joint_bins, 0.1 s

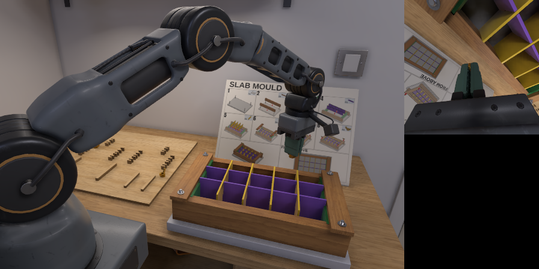R joints 37 55 59 0 66 86, 537 -361 138, 0 0 -100, -83 55 0, 3. Torso joints 578. Base. Camera -173 -314 463, 88 26 -39, 29 -96 1

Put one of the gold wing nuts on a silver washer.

135 136 110 128 138 121 0 128 128 128 128
